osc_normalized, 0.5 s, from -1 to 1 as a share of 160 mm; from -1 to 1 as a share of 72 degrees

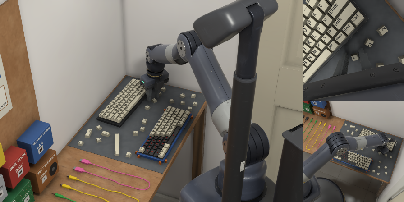R 689 -74 21, 14 0 -99, 2 -100 0, 28. Base. Camera -745 835 1252, 68 -43 -59, -54 -84 -2

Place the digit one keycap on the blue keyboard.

[0.000, 0.001, -0.002, 0.000, 0.000, 0.000, 0.76, 0.000, 0.000, 0.000]
